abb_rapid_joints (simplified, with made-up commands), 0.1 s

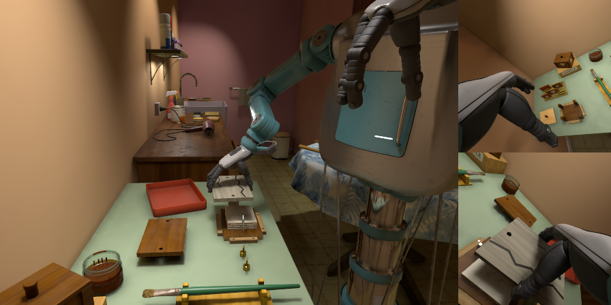R joints 24 59 -66 124 5 -76 92, 356 -280 916, 0 0 -100, 94 -35 0, 96, tips 16 -13 122, 21 112 120, 4 110 124. L joints 68 51 -39 124 60 -106 53, 445 247 1254, 0 0 -100, -100 0 0, 96, tips 15 12 123, 21 -106 124, 4 -106 125. Torso joints 452. Base. Camera 766 469 1279, -46 -85 -28, -88 47 1
T_ROB_R: MoveAbsJ [24.1,59.0,-65.8,123.6,5.0,-75.9,91.7], v10, fine, tool0;
T_ROB_R: g_MoveTo 96.0;
T_ROB_R: Set_thumb [15.8,-13.2,121.9];
T_ROB_R: Set_index [21.5,112.4,119.9];
T_ROB_R: Set_middle [4.5,110.2,124.4];
T_ROB_L: MoveAbsJ [68.1,50.8,-38.8,124.4,59.8,-105.8,52.7], v10, fine, tool0;
T_ROB_L: g_MoveTo 96.0;
T_ROB_L: Set_thumb [15.2,12.0,123.1];
T_ROB_L: Set_index [21.2,-105.7,124.2];
T_ROB_L: Set_middle [4.1,-106.2,125.3];
Set_torso [451.8];
Set_base [0.0,0.0,0.0];

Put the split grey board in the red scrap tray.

T_ROB_R: MoveAbsJ [25.1,65.4,-63.4,118.9,10.2,-64.2,87.7], v300, fine, tool0;
T_ROB_R: g_MoveTo 94.5;
T_ROB_R: Set_thumb [14.7,5.4,125.0];
T_ROB_R: Set_index [21.0,99.2,124.1];
T_ROB_R: Set_middle [4.0,96.0,126.4];
T_ROB_L: MoveAbsJ [68.0,50.9,-38.8,124.4,59.8,-105.8,52.6], v10, fine, tool0;
Set_base [0.0,-0.1,0.0];
